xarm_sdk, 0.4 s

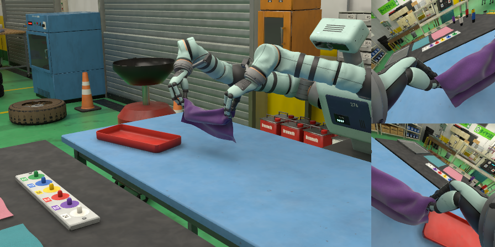R 775 -160 150, -3 34 -94, 98 20 4, 0, tips 14 33 105, 19 42 106, 4 31 101. L 737 24 148, 10 -33 -94, -98 -20 -4, 0, tips 12 -30 105, 18 -41 105, 3 -39 106. Base. Camera 1623 1147 495, -53 -81 -25, -83 55 -3
right.set_servo_cartesian([775.3, -160.5, 150.2, 177.8, -19.6, 102.2])
right.set_gripper_position(0)
right.move_thumb(13.5, 32.5, 105.0)
right.move_index(18.9, 42.0, 105.5)
right.move_middle(4.3, 31.4, 101.0)
left.set_servo_cartesian([737.3, 24.1, 147.7, -177.8, -20.2, -79.1])
left.set_gripper_position(0)
left.move_thumb(12.3, -29.9, 105.4)
left.move_index(18.1, -40.8, 105.1)
left.move_middle(3.3, -38.8, 105.6)
base.move(0.0, 0.0, 0.0)

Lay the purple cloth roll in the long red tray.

right.set_servo_cartesian([777.3, -164.5, 148.6, 177.9, -19.9, 102.1])
right.move_thumb(18.1, 68.3, 83.5)
right.move_index(13.6, 16.4, 90.3)
right.move_middle(4.3, 27.5, 97.7)
left.set_servo_cartesian([739.3, 21.1, 146.8, -177.9, -19.9, -79.1])
left.move_thumb(17.8, -68.6, 83.4)
left.move_index(14.3, -16.3, 90.3)
left.move_middle(4.8, -26.4, 97.7)
base.move(30.0, -63.8, 1.2)
